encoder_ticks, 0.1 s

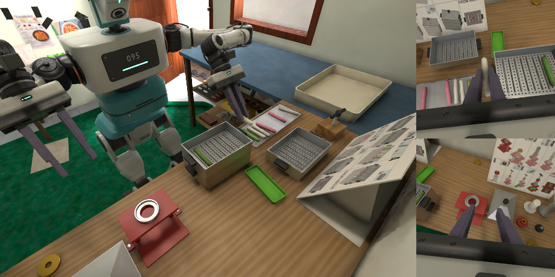R joints 62 72 -22 131 -100 98 42, 449 -316 271, 66 7 -74, 10 -99 0, 52. L joints 88 54 -78 129 -122 84 69, 508 180 159, 64 -7 -76, -10 -99 0, 15. Torso joints 267. Base. Camera 858 -307 600, -54 49 -68, 69 72 -3
2759,2870,1798,3538,910,3159,2531,52,3046,2658,1165,3515,661,3005,2832,15,267,0,0,2048

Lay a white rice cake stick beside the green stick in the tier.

2755,2872,1800,3540,910,3155,2531,52,3066,2535,1142,3489,642,3056,2908,15,268,0,0,2048
